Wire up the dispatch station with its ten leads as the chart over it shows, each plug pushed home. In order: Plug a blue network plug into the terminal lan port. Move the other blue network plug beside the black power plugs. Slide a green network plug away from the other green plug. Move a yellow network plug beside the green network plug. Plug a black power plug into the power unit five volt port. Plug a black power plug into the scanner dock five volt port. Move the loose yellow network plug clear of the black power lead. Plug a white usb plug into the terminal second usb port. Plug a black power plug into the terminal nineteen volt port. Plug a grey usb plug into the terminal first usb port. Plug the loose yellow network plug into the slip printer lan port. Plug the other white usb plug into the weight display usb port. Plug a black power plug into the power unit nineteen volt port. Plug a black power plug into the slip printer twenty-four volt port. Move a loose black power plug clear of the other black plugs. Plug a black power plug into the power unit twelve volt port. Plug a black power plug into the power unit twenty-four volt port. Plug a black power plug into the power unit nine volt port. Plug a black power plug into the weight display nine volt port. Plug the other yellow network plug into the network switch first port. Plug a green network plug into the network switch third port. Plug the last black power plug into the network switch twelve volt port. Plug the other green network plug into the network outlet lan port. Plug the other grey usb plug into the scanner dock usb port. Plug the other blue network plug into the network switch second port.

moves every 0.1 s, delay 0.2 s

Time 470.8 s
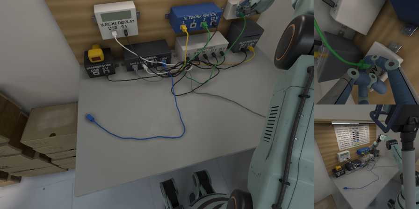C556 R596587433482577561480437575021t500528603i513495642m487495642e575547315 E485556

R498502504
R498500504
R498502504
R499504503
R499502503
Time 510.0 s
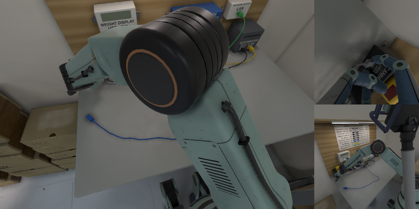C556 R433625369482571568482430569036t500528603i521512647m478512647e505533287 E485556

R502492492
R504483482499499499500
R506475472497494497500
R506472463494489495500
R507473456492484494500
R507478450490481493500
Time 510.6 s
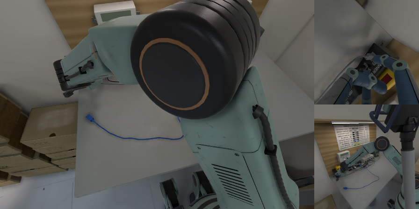C556 R434617360480573565476432569036t500528603i521512647m478512647e510527282 E485556

R506490446489478493500
R506503444489476494500
R506514448491477495500
R505520455492479497500
R504519465494484498500
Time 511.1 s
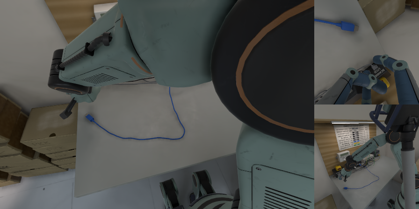C556 R438611332469585543444447564036t500528603i521512647m478512647e524516272 E485556

R503514477496489499500
R501508487497494500500
hold
hold
hold
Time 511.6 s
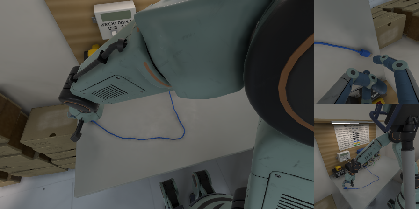C556 R439618318463588529430453554036t500528603i521512647m478512647e528514269 E485556

R499508500500499500500
R498516500500499501500
R498520500
R498520500501500501500
R499518500
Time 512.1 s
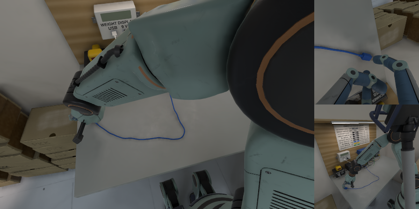C556 R439623318462588528430452553036t500528603i521512647m478512647e526515270 E485556

R500514500
R500508501
hold
hold
hold
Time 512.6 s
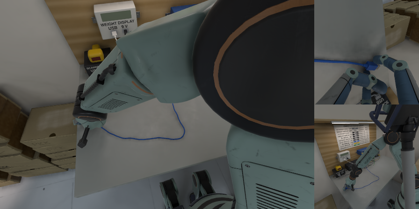C556 R438630318461588529430452553036t500528603i521512647m478512647e522517273 E485556

Ri491495500m508495500
Ri483491495m516491495
Ri482490493m517491494
Ri481488488m518490491
Ri480489487m520491489
Rm520493489
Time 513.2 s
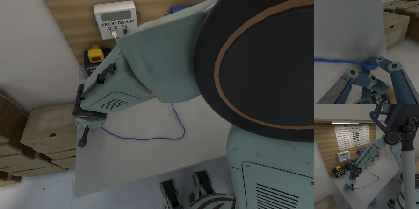C556 R438630318461587529430451553024t500528603i513508646m486507646e522517273 E485556

Ri481495489m519495490
Ri481497490
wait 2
R502490500
R506477500499501499500
R520468503497504498500
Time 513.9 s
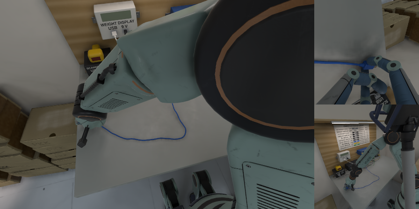C556 R438630318461587529430451553021t500528603i513502644m486503645e522517273 E485556

R536467507495508497500
R546466509494511495500
R549468509494511494500
R551468511495512494500
R552469512495512495500
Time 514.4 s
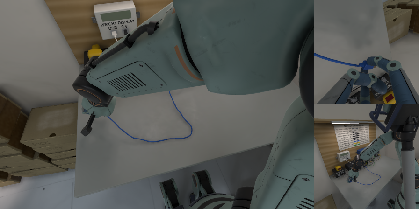C556 R452614321468591528435458563021t500528603i513502644m486502645e536511266 E485556

R553471514495511495500
R553474517496511495500
R554477520497510496500
R554479522498509497500
R554480524499508498500
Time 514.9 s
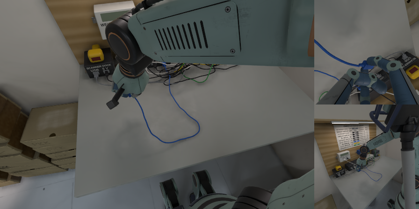C556 R480598328481595525446469578021t500528603i513502644m486502645e550507256 E485556

R554481526499508498500
R554482525499508498500
R553482526499508498500
R552483528500508498500
R550485531502508499500
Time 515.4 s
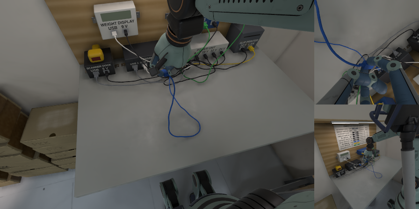C556 R510587341486596524458472586021t500528603i513502644m486502645e552506248 E485556

R546487536505509500500
R541490540508509500500
R536493545510509501500
R531495547511509502500
R527497550512508502500
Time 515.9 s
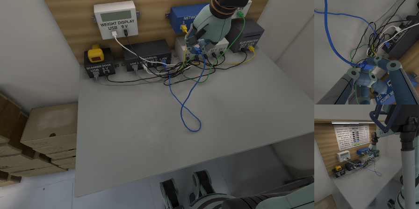C556 R535579359490594531471467590021t500528603i513502644m486502645e548507253 E485556

R521498551511507502500
R512501548507505501500
R505503545504503500500
R500504538503501500500
R498503529
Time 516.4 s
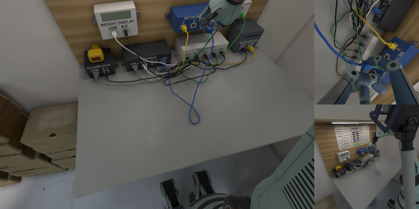C556 R547577385491587548484452586021t500528603i513502644m486502645e548511269 E485556

R499501515
hold
R500500500
hold
hold
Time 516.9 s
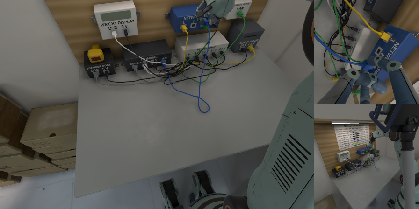C556 R547578397491586550485450585021t500528603i513502644m486502645e548515280 E485556

R496507500501499500500
R491514500
R488518500502498499500
R487518502502498499500
R490512505501498499500
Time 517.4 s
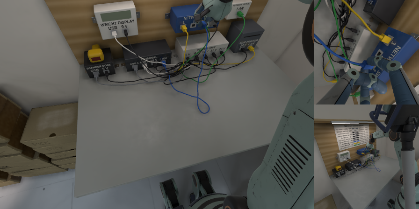C556 R545582397491586551484449584021t500528603i513502644m486502645e548515280 E485556

R494507509
R497503506
hold
R500499500501500500500
hold
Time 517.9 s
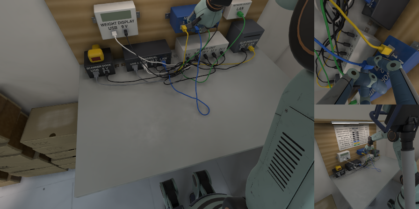C556 R541587400491585552481448583021t500528603i513502644m486502645e547516282 E485556

hold
R500500501
hold
R499500502
R499500503
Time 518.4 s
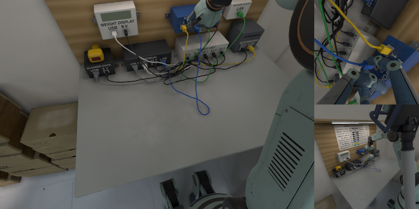C556 R541587400491585552481447583021t500528603i513502644m486502645e547516282 E485556

R499500503500500499500
R499500503
R499500503
R500500503
R499500504
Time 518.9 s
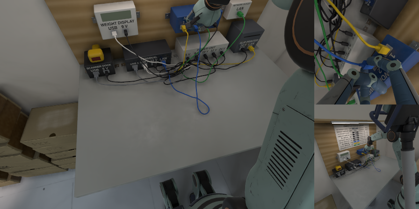C556 R540587402491585552481447583020t500528603i513501644m486501645e547517283 E485556

R499500504
R499500504
R499500504
hold
hold
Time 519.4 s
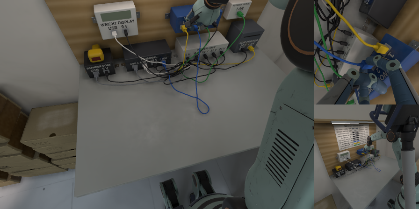C556 R540587403491585552481447583020t500528603i512499643m486499644e547517285 E485556

hold
R499500503
R499499504
R499501505
R499504505
R499502505
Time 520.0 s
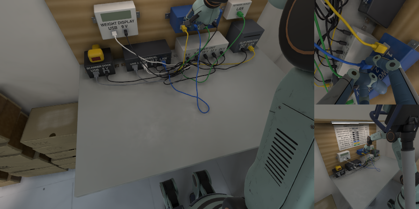C556 R540587404492585552481447583020t500528603i512498643m486498644e547518285 E485556

R498499505
R499500505
R499503504
hold
R499501503
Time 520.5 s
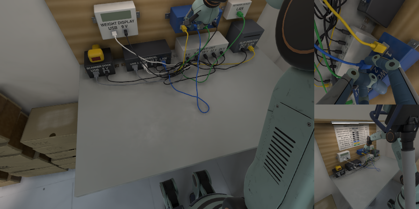C556 R539587405492585552481447583021t500528603i512497642m486497643e547518287 E485556

hold
hold
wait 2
R499500504
R499499505
R498501505
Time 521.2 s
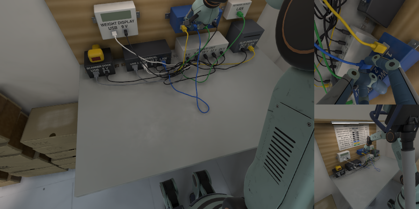C556 R539587405492585552481447583021t500528603i512497642m486497643e547518287 E485556

R498503504
R499502504
R499500504
R499501504
R499503505
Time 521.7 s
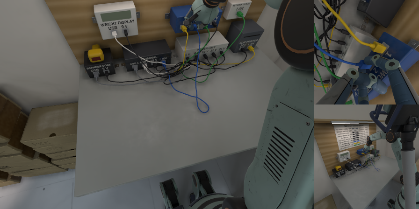C556 R539587405492585552481447583021t500528603i512496642m486496643e547518287 E485556

R498502505
R498499505
R498501504
R499504504
R499502504
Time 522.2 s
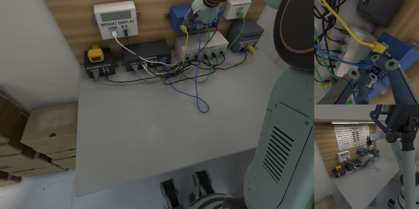C556 R539587406492585552481447583021t500528603i512495642m486495643e547519288 E485556

R499499504
R499500503
R499504503
R499503503
R499501503
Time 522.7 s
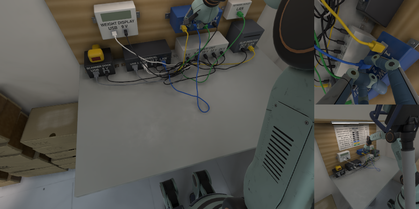C556 R539587406492585552481447583021t500528603i512495642m486496643e547519288 E485556

R499500503
hold
hold
hold
R499501504
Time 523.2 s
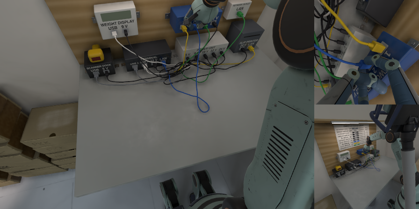C556 R539587406492585552481447583021t500528603i512495642m486496643e547519288 E485556

R498501505
R498501506
R498501506
hold
hold
R500502500
